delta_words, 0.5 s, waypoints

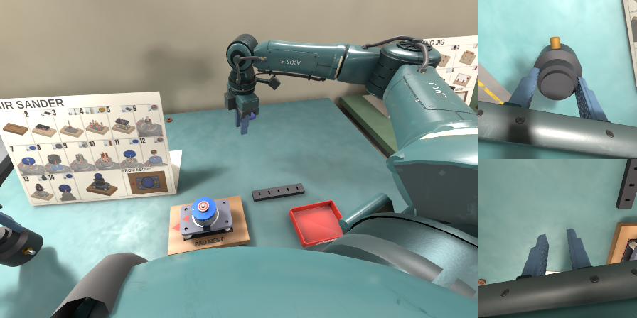R 8 374 468, -1 100 1, 39 1 -92, 28. L -503 416 149, 0 100 -1, 55 0 83, 52. Base. Head -30 48. Camera 528, 0 74 67, 100 0 0

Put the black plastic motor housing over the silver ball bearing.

R right 0 L right 107 up 34 away 20 ccw 53 close 10 B500500500
